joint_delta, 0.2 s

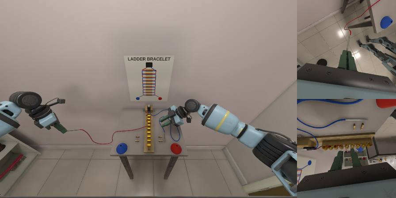R joints 70 36 -67 85 99 -60 114, 512 -87 110, 0 71 -71, -99 -12 -11, 25. L joints 58 70 -43 95 87 -92 -21, 430 448 159, -4 -19 -98, -64 -75 17, 3. Torso joints 488. Base. Head 0 40. Camera 137 0 620, 77 0 -64, 0 -100 0

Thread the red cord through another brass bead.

R500499499500500501497500 L505450494547498482639497
